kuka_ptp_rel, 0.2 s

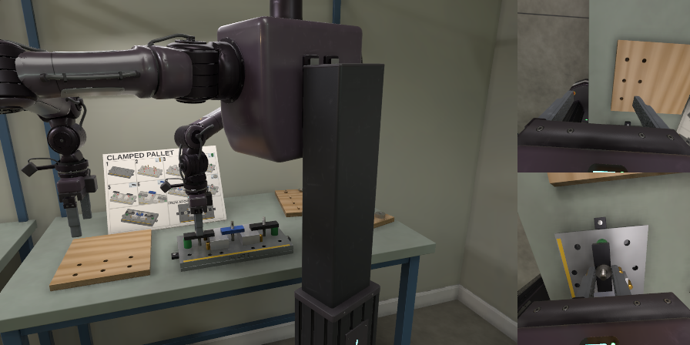R joints 79 -8 -113 84 -67 -8 -66, 344 99 82, 0 0 -100, 93 -38 0, 26. L joints 99 90 -111 117 -79 -6 3, 347 411 194, 0 0 -100, 91 -40 0, 102. Torso joints 889. Base. Camera -537 547 525, 76 -59 -27, -62 -79 -2

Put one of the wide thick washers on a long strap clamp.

R: GRIP(40.5)
L: PTP_REL {A1 0.00, A2 0.06, A3 0.00, A4 0.01, A5 0.01, A6 -0.01, A7 -0.05}
